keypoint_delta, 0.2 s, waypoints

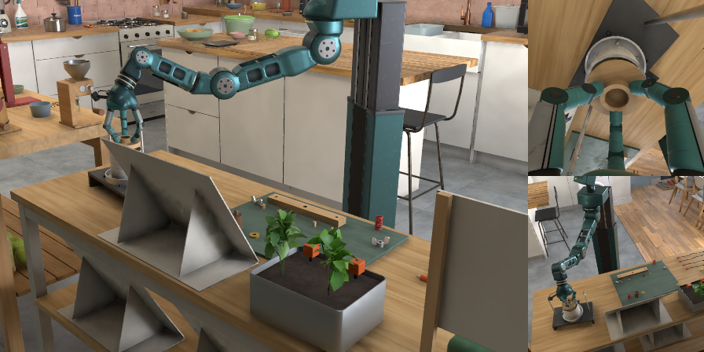R -424 530 1800, -1 100 1, 73 0 68, 38, tips 0 -26 152, 24 14 152, -24 14 151. Base. Camera 713, 0 34 94, 100 0 0

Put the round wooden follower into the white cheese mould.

R500504499511500510489500490t500516494i478493490m519489491 B500500500
